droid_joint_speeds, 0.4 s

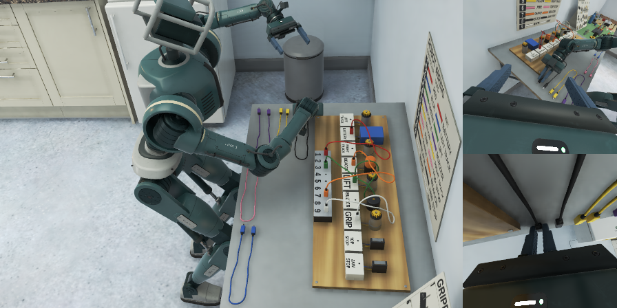R joints 56 -3 -73 68 -104 50 -34, 443 231 18, -2 74 -67, -100 -1 1, 12. L joints -45 68 55 110 -46 63 -61, 391 377 225, 53 -76 -39, -82 -57 1, 110. Torso joints 309. Base. Camera 474 -1379 1293, -16 72 -67, 99 12 -11

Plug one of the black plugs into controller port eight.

[0.37, 0.12, -0.02, 0.39, -0.01, 0.41, 0.14, 1.00, 0.00, 0.00, 0.00, 0.00, 0.00, 0.00, 0.00, 0.00, 0.000, 0.000, 0.000, 0.000]
